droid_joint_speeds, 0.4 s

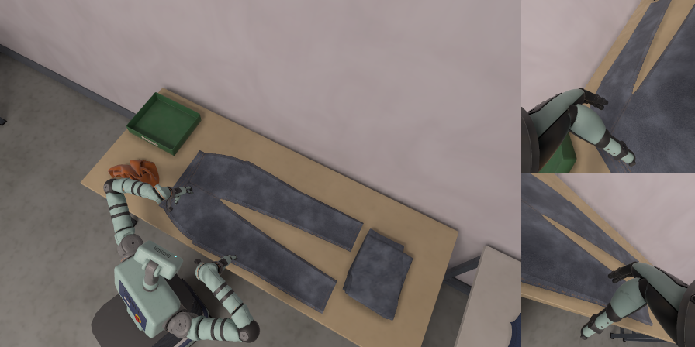R joints 127 76 -60 135 -128 120 -132, 434 -133 1003, 0 0 -100, 100 0 0, 81, tips 13 -10 103, 18 89 104, 3 90 105. L joints 85 97 -27 128 125 -109 93, 481 274 995, 0 0 -100, -100 0 0, 81, tips 13 10 103, 18 -89 104, 3 -90 105. Torso joints 92. Base. Camera 291 -504 2741, 30 32 -90, 76 -65 2

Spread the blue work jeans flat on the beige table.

[0.01, -0.01, 0.00, 0.00, 0.00, 0.01, 0.00, 0.00, 0.000, 0.000, 0.000, 0.000, 0.000, 0.000, 0.000, 0.000, 0.000, -0.02, 0.02, 0.01, 0.00, 0.00, 0.02, -0.02, 0.00, 0.000, 0.000, 0.000, 0.000, 0.000, 0.000, 0.000, 0.000, 0.000, 0.000, 0.179, -0.202, 0.287]
